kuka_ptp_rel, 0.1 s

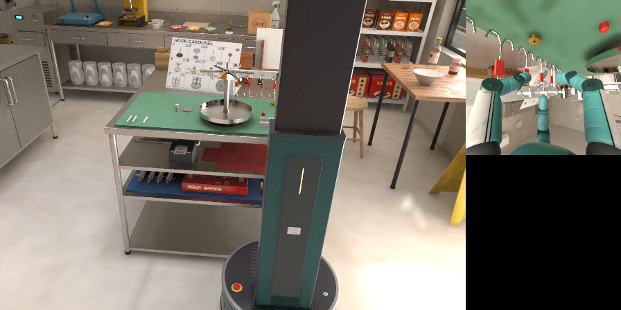R joints 9 20 68 9 -45 -112, 629 29 947, 46 64 -62, -52 75 39, 48, tips 0 -33 152, 28 16 152, -28 16 152. Torso joints 834. Base. Camera -1226 191 1558, 87 3 -49, 6 -100 4

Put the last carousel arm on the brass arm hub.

PTP_REL {A1 -0.02, A2 0.06, A3 -0.33, A4 0.01, A5 0.27, A6 -0.03}
